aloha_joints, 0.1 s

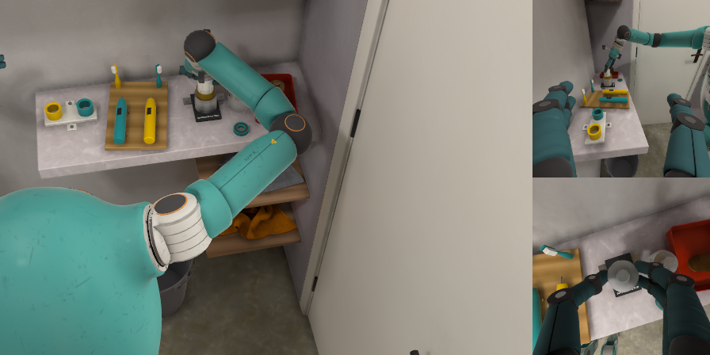R joints 82 65 -54 95 -114 79 -38, 623 -265 117, 48 -2 -88, -6 -100 -1, 32, tips 0 -24 144, 12 25 146, -12 26 146. L joints 40 39 16 95 -62 88 -147, 480 208 214, 10 -99 -7, -99 -9 -6, 126, tips 0 75 145, 12 -74 147, -12 -74 147. Torso joints 453. Base. Camera -618 -320 1357, 60 -6 -80, -2 -100 6
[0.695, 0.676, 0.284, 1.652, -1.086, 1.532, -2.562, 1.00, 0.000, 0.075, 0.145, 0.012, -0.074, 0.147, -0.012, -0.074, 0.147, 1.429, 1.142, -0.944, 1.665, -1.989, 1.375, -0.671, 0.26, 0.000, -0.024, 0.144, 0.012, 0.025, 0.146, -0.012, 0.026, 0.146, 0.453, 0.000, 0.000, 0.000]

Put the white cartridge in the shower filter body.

[0.701, 0.678, 0.283, 1.651, -1.086, 1.532, -2.560, 1.00, 0.000, 0.075, 0.145, 0.012, -0.074, 0.147, -0.012, -0.074, 0.147, 1.395, 1.129, -0.959, 1.656, -2.011, 1.340, -0.667, 0.14, 0.000, 0.005, 0.130, 0.012, 0.000, 0.137, -0.012, -0.001, 0.136, 0.452, 0.000, 0.000, 0.000]
